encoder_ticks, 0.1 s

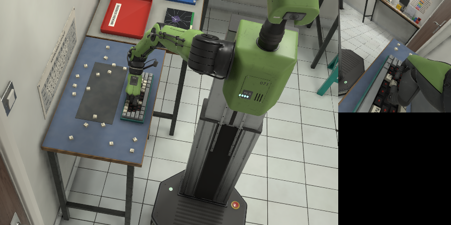R joints -59 30 37 60 28, -170 -432 27, 0 3 -100, 100 5 0, 11, tips 17 28 106, 18 64 109, 6 44 68, -10 41 61. Torso joints 895. Base. Camera 1012 -169 1517, -61 -5 -79, -22 97 10
1379,2386,2469,2726,2369,11,17,28,106,18,64,109,6,44,68,-10,41,61,895,0,0,2048

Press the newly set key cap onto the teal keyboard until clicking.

1378,2386,2469,2725,2368,10,17,29,106,17,65,108,6,43,73,-10,41,64,895,0,0,2048
